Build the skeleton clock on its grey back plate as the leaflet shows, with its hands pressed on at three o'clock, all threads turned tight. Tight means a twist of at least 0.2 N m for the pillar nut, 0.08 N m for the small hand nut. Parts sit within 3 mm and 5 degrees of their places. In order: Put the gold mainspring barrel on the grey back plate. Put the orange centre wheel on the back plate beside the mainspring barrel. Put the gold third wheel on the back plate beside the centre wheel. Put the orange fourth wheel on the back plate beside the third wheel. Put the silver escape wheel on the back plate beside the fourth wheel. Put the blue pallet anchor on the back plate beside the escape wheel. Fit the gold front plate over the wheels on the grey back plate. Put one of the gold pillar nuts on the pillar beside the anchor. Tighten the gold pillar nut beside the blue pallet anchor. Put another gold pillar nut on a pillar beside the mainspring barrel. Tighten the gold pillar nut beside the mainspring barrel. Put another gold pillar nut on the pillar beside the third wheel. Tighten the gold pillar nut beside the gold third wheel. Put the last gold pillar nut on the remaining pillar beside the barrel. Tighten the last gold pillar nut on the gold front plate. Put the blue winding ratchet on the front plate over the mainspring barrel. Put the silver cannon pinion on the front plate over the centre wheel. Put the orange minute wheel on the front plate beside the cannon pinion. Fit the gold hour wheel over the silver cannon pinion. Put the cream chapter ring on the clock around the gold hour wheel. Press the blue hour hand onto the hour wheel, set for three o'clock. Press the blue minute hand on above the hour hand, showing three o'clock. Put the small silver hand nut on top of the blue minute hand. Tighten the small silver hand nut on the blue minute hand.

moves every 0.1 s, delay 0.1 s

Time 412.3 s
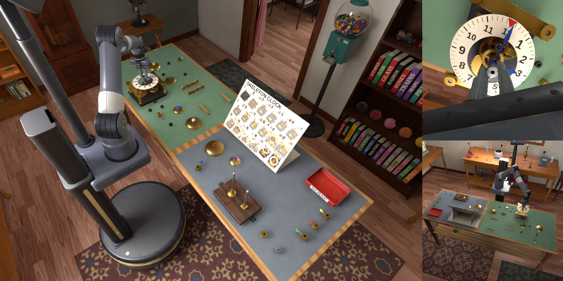C551 R396742579500600501595500468019e393639505

R500500498500556501500
R499500498500557500500
R499500498500556500500
R499500498501556500500
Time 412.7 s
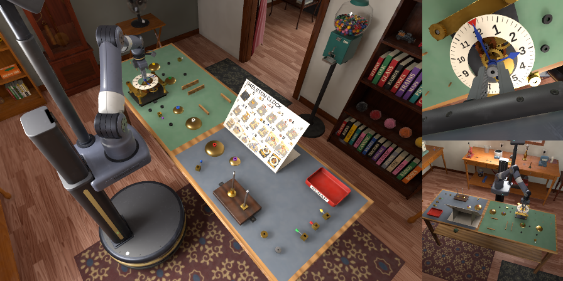C551 R396742578500600500540500408019e393640505

R500500498501556500500
R500500498501556500500
R500500498501553500500
R500500498500533500500
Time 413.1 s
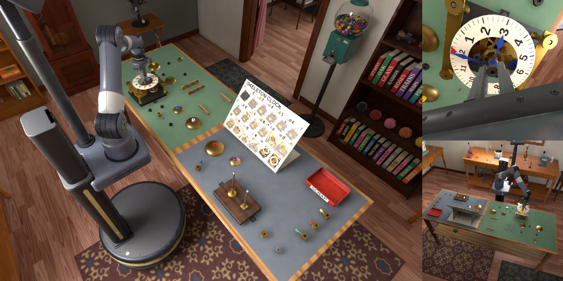C551 R396742578500600501459501409019e393639505

hold
hold
R499500498500500500500
hold
R499500498500496500510
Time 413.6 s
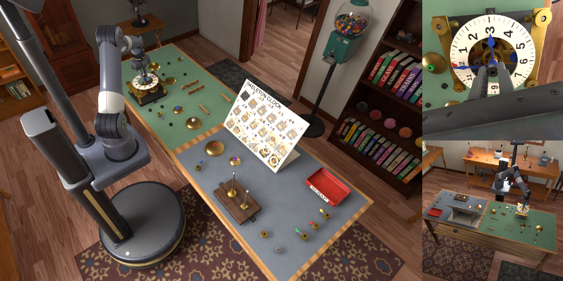C551 R396742578500600501435501424019e393639505

R500500498500477500508
R500500498500456500500
R500500499500446500500
R500500499500445500500
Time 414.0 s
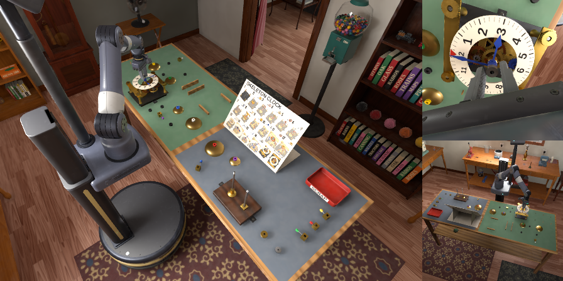C551 R396742578500600501472501404027e393639505

R500500499500444500500
R500501499500444500500
R499501499500443500500
R500500499500444500500
